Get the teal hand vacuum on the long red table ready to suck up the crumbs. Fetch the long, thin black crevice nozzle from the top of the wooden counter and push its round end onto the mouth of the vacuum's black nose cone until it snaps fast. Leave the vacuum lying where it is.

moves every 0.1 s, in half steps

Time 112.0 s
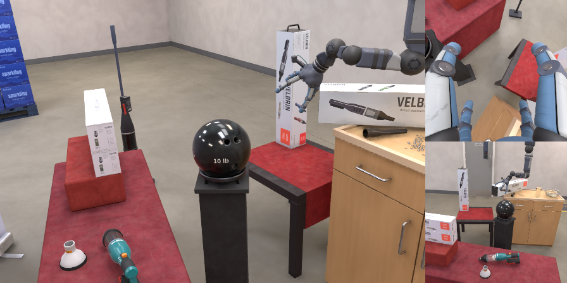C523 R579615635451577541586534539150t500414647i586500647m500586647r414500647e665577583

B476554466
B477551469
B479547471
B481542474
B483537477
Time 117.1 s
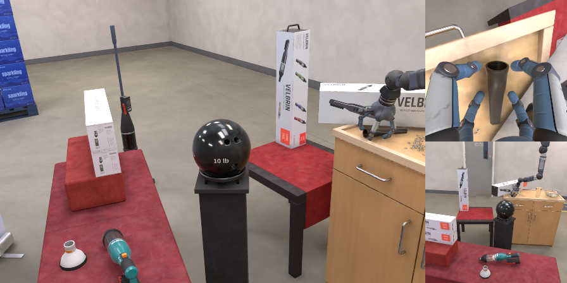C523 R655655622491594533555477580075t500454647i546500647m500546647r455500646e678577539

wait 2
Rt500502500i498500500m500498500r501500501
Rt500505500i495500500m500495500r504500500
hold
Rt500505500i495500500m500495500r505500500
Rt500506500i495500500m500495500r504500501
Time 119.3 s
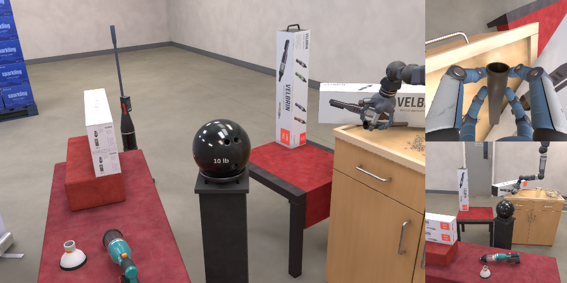C523 R652644618489593534554477581045t500470646i533504646m501532646r471497645e679576535

R458412460508492508500
R450414454509490510500i467491484r528507486
R445416452510488513500
R436420457510486513500i467490483r528508486
R427426462509482515500
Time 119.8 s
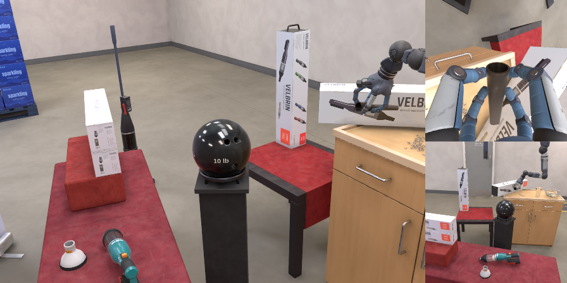C523 R637621607476588540548475584046t500470646i533504646m502532646r472498645e686575525

R414434476511480516500
R404444489513478516500i466489483m497466483r528509486
R396456507511478514500
R395466522510480511500
R393474534509480508500
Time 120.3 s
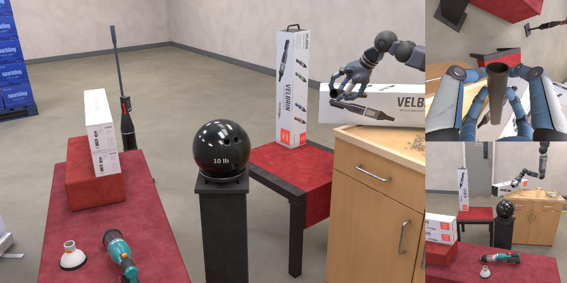C523 R611608609458580543534470589046t500470646i533504646m502532646r472498645e684576534

R396478538510482507500i466488483m496466483r528510486
R400476544508486506500
R401474547507486503500
R402470549506488501500
R406466551504490500500i466487483m495466483r527511486
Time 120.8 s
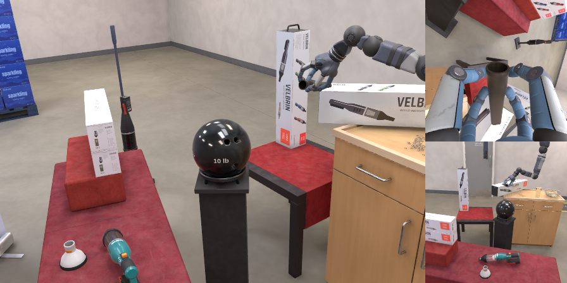C523 R584601622450576542523465591046t500470646i533503646m503532646r472499645e665575552

R409460550503490499500
R413452549503490499500
R417444547503492499500
R417440545503494499500
R421432542502494496500t501523489i466486482m493466483r527512486
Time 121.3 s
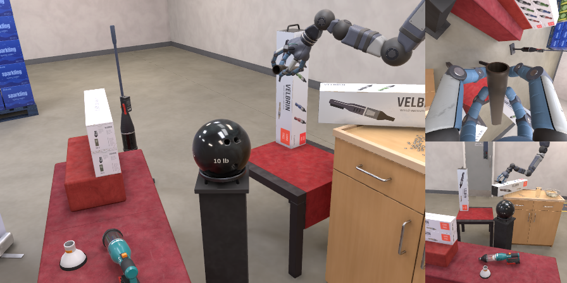C523 R561586635448576540516462591046t500470646i533503646m503532646r472499645e644565570

R426426540500494496500
R434418537500496496500
R440414533500496496500
R448420523498498495500
R462430518498498495500
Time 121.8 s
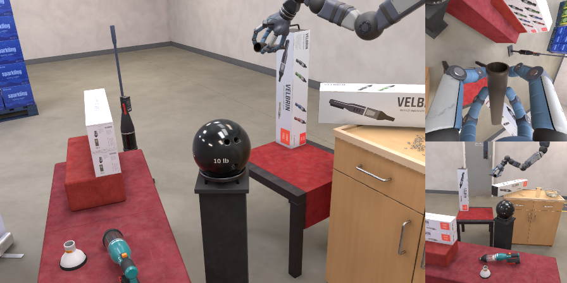C523 R545565644451579538511463592046t500470646i534503646m503532646r472499645e626545583

R476448509t501523489i466485482m492466483r527513486e475448528
R487466505
R494484504
R496496500498500499500
hold
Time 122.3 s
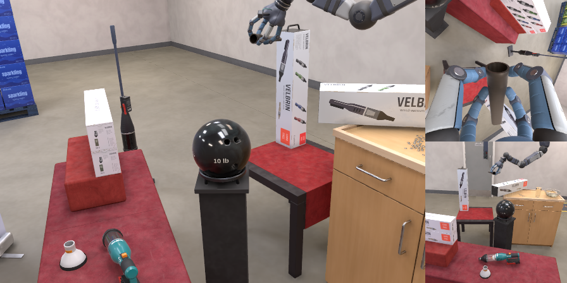C523 R542558645452579537510463592046t500470646i534503646m503532646r472499645e622537587

Rt501523489i466484482r527514486
hold
R500500500 B501497502
Rt501523489m491466482r527515486 B503493506
B506488510
B508484514
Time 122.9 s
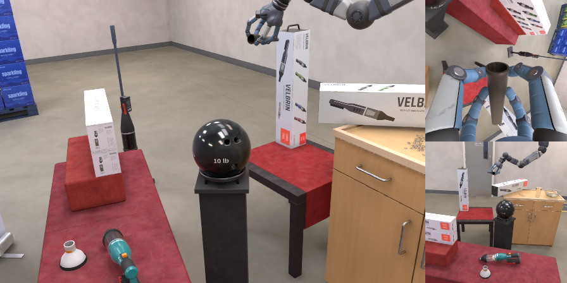C523 R539559646451579536508463593046t500470646i534502646m503532646r472500645e620537590

Rt501523489i466484481m490466482 B510479518
Rt501523489 B512474522
Rt501523489i466483481 B514470526
Rt501523489 B516466530
Rt501523489 B518462534
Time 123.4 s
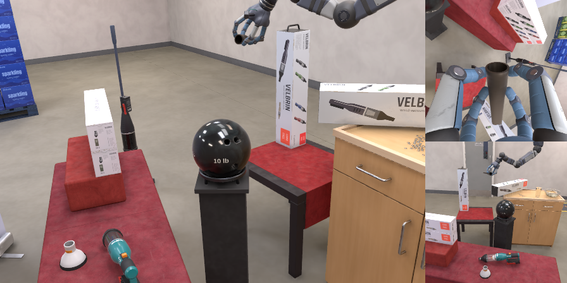C523 R525559649448579531499463593046t500470646i534502646m503532646r472499645e612537600

Rt501523489m489466482r527516486 B521458537
Rt502523489 B523454540
Rt502523489 B524451543
Rt502523489 B525448546
Rt502523489 B527446548
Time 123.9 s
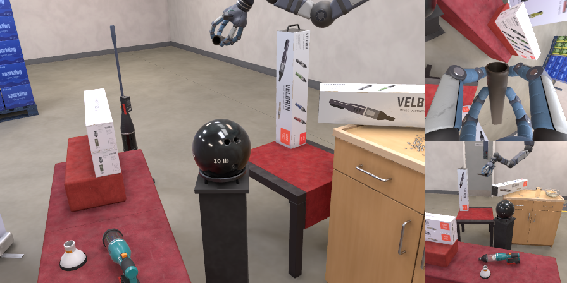C523 R501558651443579522484463592046t500470646i534502646m503532646r471500645e596537616

Rt502523489i465483481m488466482 B529443550
Rt502523489 B531441552
Rt502523489i465482481 B532438554
Rt502523489 B532437556
Rt502523489r527517485 B532436557
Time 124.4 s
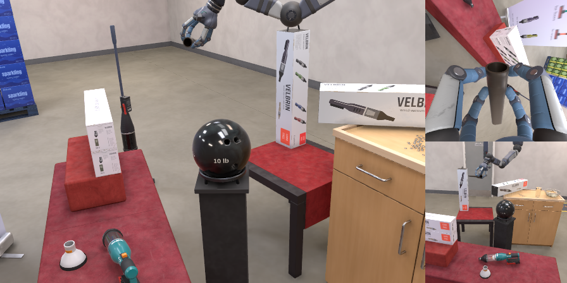C523 R471558649440579510466463587046t500470646i534502646m502532646r471499645e571537633

Rt502523489 B533435558
Rt502523489 B534434558
Rt502523489m487466482 B534434558
Rt502523489 B534434559
Rt502523489i465482480 B534434559
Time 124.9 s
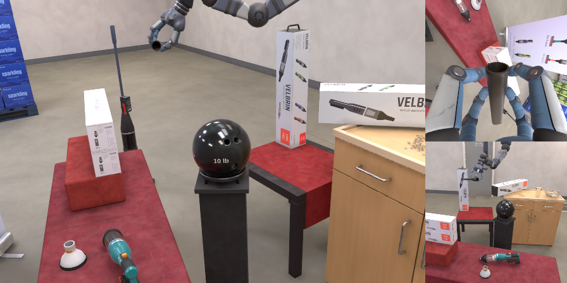C523 R440558639439579497448463577046t500470646i534502646m502532646r471500645e541537646

Rt502523489 B534435558
Rt502523489 B533436556
Rt502523489 B532437555
Rt502523489 B531439554
Rt502523489m486466482 B530441552
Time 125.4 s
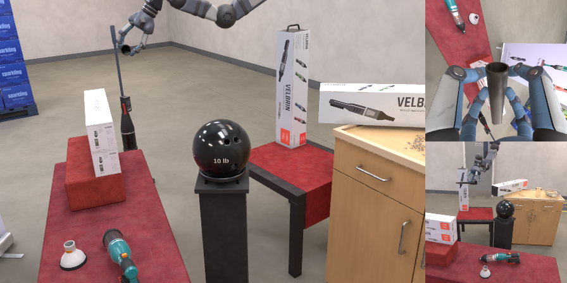C523 R412558623441579484433463564046t500470646i534502646m502532646r471500645e509537651

Rt502523489 B528443550
Rt502523489 B527446548
Rt502523489 B526449546
Rt502523489 B524452543
Rt502523489 B522455539
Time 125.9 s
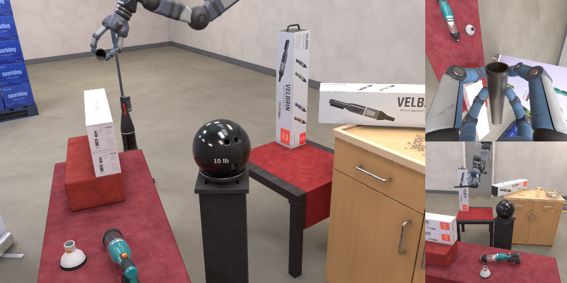C523 R393558606445579474423463552046t500470646i534502646m502532646r471500645e483537651

Rt502523489 B520458536
Rt502523489m486466482 B518462533
Rt502523489 B516466530
Rt502523489m485466482 B514471526
Rt502523489 B512475522
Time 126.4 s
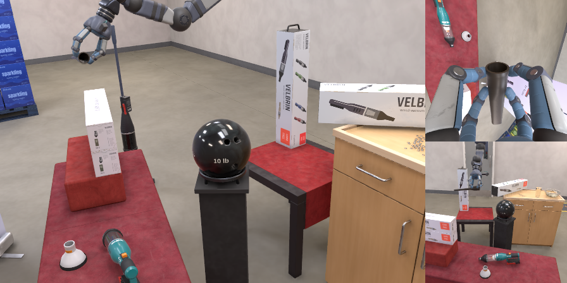C523 R382558593448579468417463543046t500470646i534502646m502532646r471499645e465537648

Rt502523489 B508480517
Rt502523489 B503490513
Rt502523489 B500498510
Rt502523489 B499501506
Rt502523489
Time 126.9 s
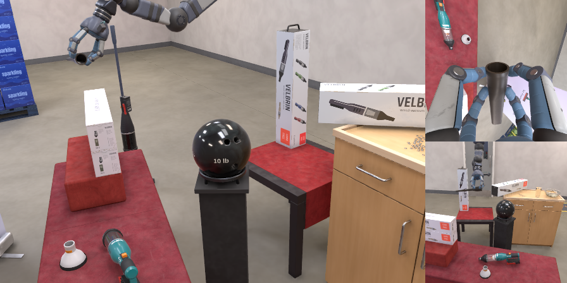C523 R381558589450579466416463539046t500470646i534502646m502532646r471499645e461537646

Rt502523489
Rt502523489
Rt502523489
Rt502523489m485466482
Rt502523489
Rt502523489
Rt502523489m484466482
Rt502523489
Rt502523489
R500500500t502523489
R500504500t502523489
R500512500t502523489e500512500
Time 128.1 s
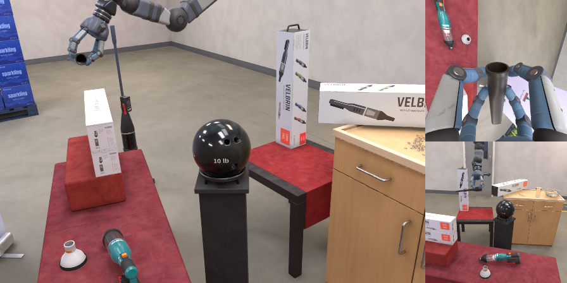C523 R381559589450579466416463539046t500470646i534502646m502532646r471499645e461537646

R500520500t502523489e500520500
R500524500t502523489e500526500
R500528500t502523489e500530500
R500536500t502523489e500536500
R500542500t502523489e500542500
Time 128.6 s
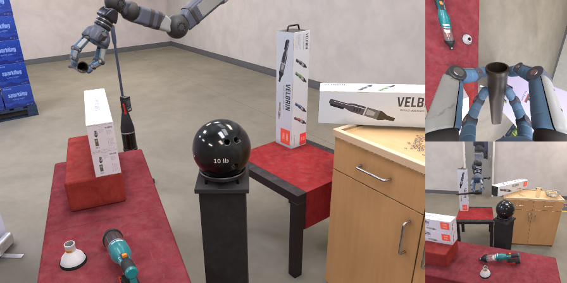C523 R381567589450579466416463539046t500470646i534502646m502532646r471499645e461544646

R500546500t502523489m484466481e503546499
R500550500t502523489e504546500
R500546500t502523489e502544501
R500542500t502523489e500544500
R500542500t502523489e500544500
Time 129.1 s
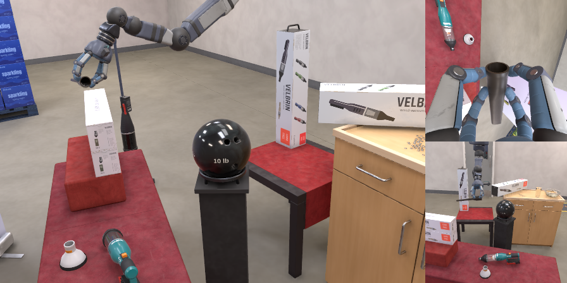C523 R381579589450579466416464539046t500470646i533502646m501532646r471499645e461556646

R500542500t502523489e500544500
R499546502t502523489e500544500
R500542500t502523489e499542502
R500540500t502523489e500542500
R500542500t502523489m483466481e500542500
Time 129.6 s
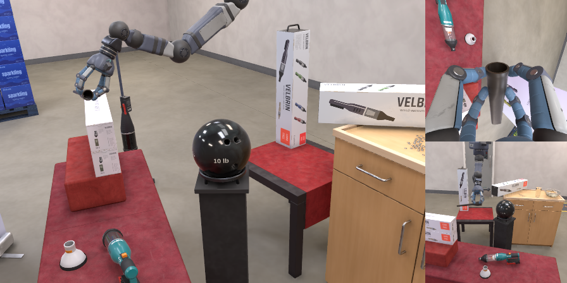C523 R381591589450579466416463539046t500470646i533502646m501532646r471499645e461568646

R502546501t502523489e502544501
R500542500t502523489e500542500
R500542500t502523489e500542500
R500540500t502523489e500542500
R500540500t502523489e500540500
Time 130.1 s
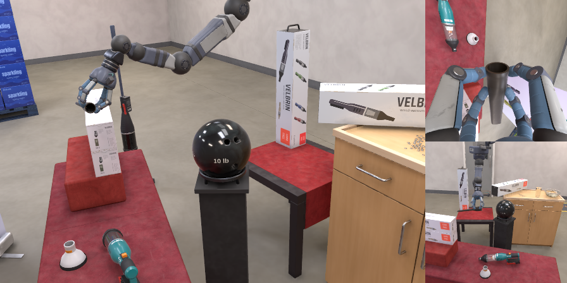C523 R381603589450580466416464539046t500470646i533502646m501532646r471499645e462580646

R500538500t502523489e498540499
R500542500t502523489e499542502
R499542502t502523489e500542500
R500540500t502523489e500540500
R500542500t502523489e500542500
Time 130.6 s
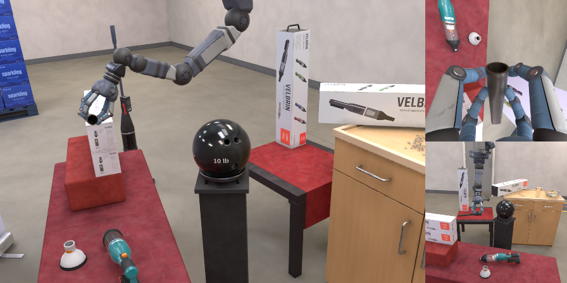C523 R381614589450579466416464539046t500470646i533502646m501532646r471499645e461591646

R500542500t502523489e500542500
R500544500t502523489e500542500
R500540500t502523489e500542500
R500542500t502523489e500542500
R500542500t502523489e500542500
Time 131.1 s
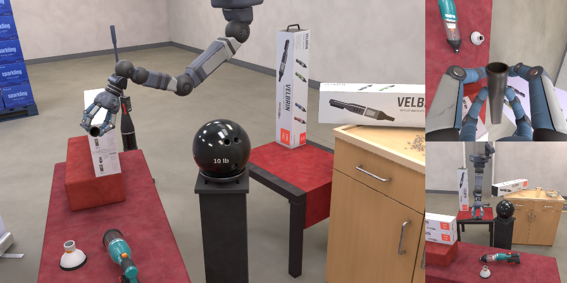C523 R381626589450579466416464539046t500470646i533502646m501532646r471499645e461603646

R500544500t502523489e500542500
R500542500t502523489e500542500
R500540500t502523489e500542500
R500542500t502523489e500542500
R500544500t502523489e500544500
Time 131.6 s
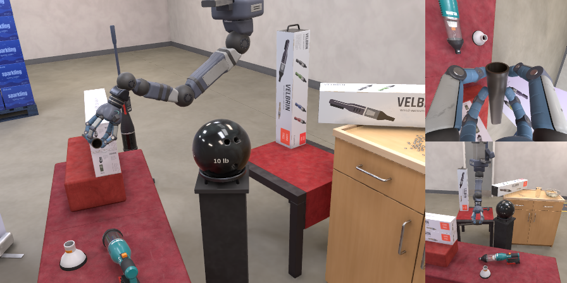C523 R381637589450579466416464539046t500470646i533502646m501532646r471499645e461615646

R500544500t502523489e499544502
R500544500t502523489e500546500
R499546502t502523489e500546500
R502544501t502523489e500544500
R500542500t502523489e500542500
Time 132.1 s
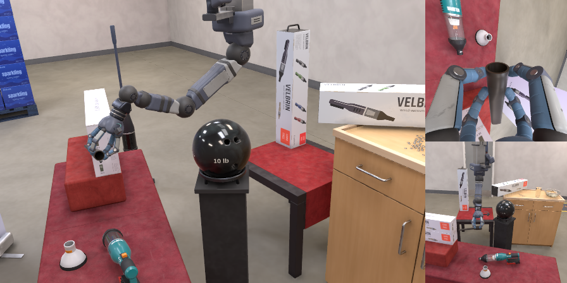C523 R381650589450580466416464539046t500470646i533502646m501532646r471499645e461627646

R500538500t502523489e498540499
R500532500t502523489e496538500
R500524500t502523489m483466481e496530498
R500518500t502523489e498520499
R500512500t502523489e500512500
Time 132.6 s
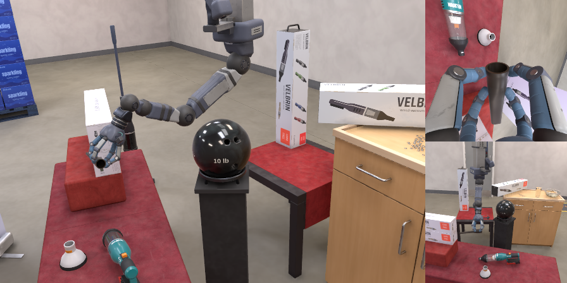C523 R381658588450579466416463539046t500470646i533502646m501532646r471499645e461636646

R499508502t502523489
Rt502523489
Rt502523489
Rt502523489
Rt502523489
Rt502523489
R500504500t502523489
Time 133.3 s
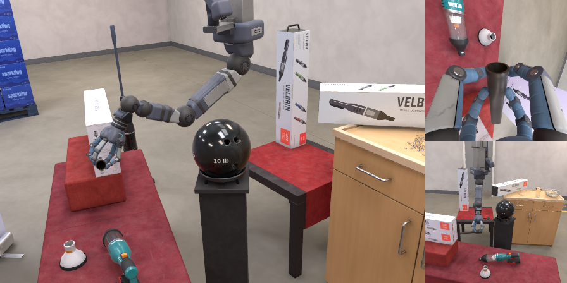C523 R381659589450579466416463539046t500470646i533502646m501532646r471499645e461636646

R500512500t502523489e501514498
R500522500t502523489e501526498
R502532501t502523489e500534500
R500538500t502523489e500538500
R499548502t502523489e502544501
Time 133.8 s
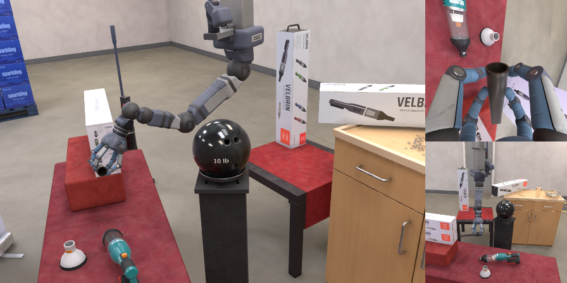C523 R381667589450579466416463539046t500470646i533502646m501532646r471499645e461643646

R500550500t502523489e502546501
R500546500t502523489e502546501
R500546500t502523489e502546501
R500544500t502523489e500544500
R500542500t502523489e500544500
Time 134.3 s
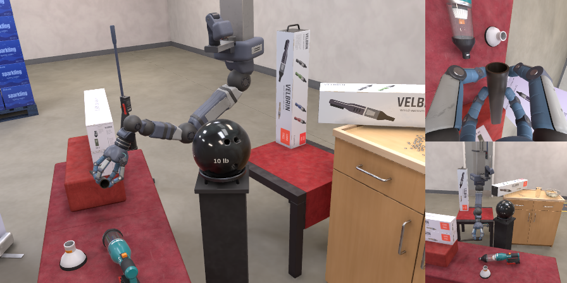C523 R381680589450579466416464539046t500470646i533502646m501532646r471499645e461656646

R500542500t502523489e500542500
R500542500t502523489e500542500
R500544500t502523489e500544500
R500544500t502523489e500544500
R500544500t502523489e500544500
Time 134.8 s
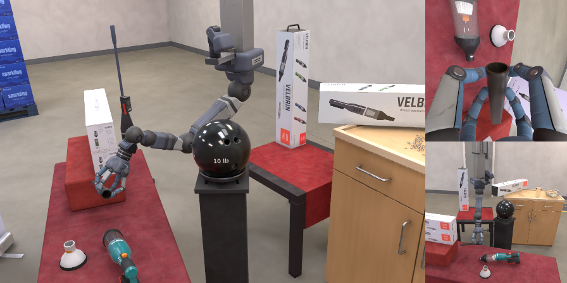C523 R381692589450579466416464539046t500470646i533502646m501532646r471499645e461668646

R500544500t502523489e500544500
R500542500t502523489e500544500
R500544500t502523489e500544500
R500544500t502523489e500544500
R500544500t502523489e500544500
